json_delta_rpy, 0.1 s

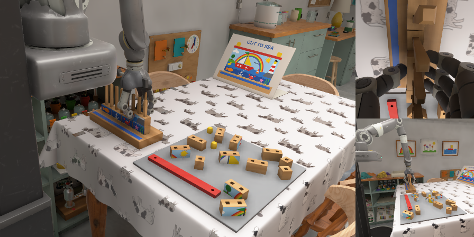R 453 195 100, 4 -1 -100, 100 -2 4, 29, tips 0 -26 175, 30 26 178, 0 27 178, -30 27 178. Base. Camera -275 -646 612, 68 59 -43, 68 -73 8

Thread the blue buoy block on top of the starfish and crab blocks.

{"arm": {"position": {"x": -0.4, "y": -0.5, "z": 1.1}, "grip": 0.22, "thumb": {"thumb_x": 0.0, "thumb_y": -3.8, "thumb_z": 0.1}, "index": {"index_x": 0.0, "index_y": 2.8, "index_z": 0.1}, "middle": {"middle_x": 0.0, "middle_y": 2.9, "middle_z": 0.2}, "ring": {"ring_x": 0.0, "ring_y": 2.8, "ring_z": 0.1}}}
